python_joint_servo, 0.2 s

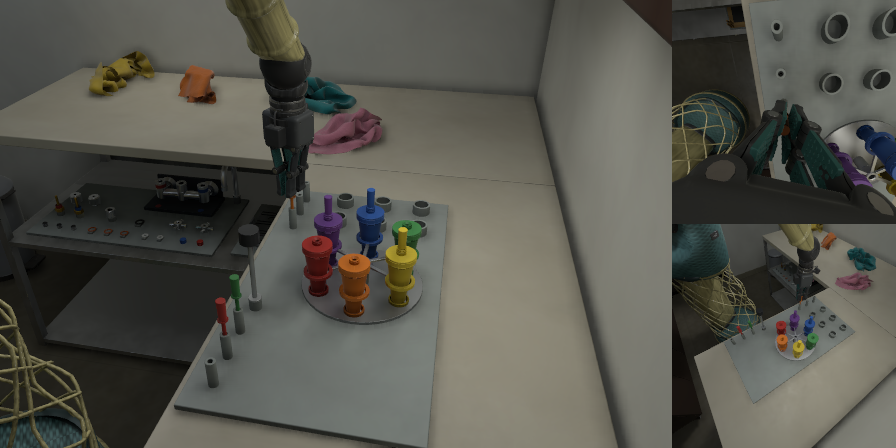R joints 128 13 26 104 -48 -40 16, 726 -102 109, 0 -1 -100, 53 -85 0, 6. Torso joints 655. Camera 392 -1030 627, 36 77 -53, 91 -42 0
arm.servo_j([2.243, 0.227, 0.456, 1.823, -0.835, -0.695, 0.276])
arm.gripper.move(0.006)
torso.move(0.655)

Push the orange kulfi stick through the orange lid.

arm.servo_j([2.277, 0.238, 0.466, 1.831, -0.817, -0.724, 0.263])
arm.gripper.move(0.000)
